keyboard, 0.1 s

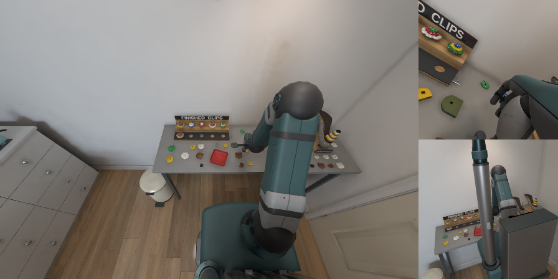R 225 737 528, -7 99 14, 26 -12 96, 34, tips 16 13 110, 16 80 110, 7 44 74. Base. Camera 802, 0 79 61, 100 0 0

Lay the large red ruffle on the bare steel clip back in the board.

> d22 f1 s9 e3 j1 x1
